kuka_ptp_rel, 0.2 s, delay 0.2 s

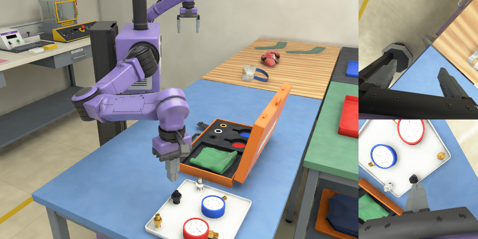R joints 111 129 87 97 -54 -132 -105, 177 -693 112, 0 0 -100, -87 -50 0, 0. L joints 84 106 134 126 12 -165 13, 279 420 292, 0 0 -100, 100 0 0, 94. Torso joints 707. Base. Camera 175 -1412 643, 3 89 -45, 100 -3 0

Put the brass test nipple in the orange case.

R: PTP_REL {A1 2.63, A2 -2.13, A3 -0.58, A4 -8.66, A5 -3.92, A6 1.05, A7 -7.43}
R: GRIP(34.0)
L: PTP_REL {A1 0.30, A2 0.05, A3 -0.43, A4 -0.11, A5 -0.19, A6 0.03, A7 -0.25}
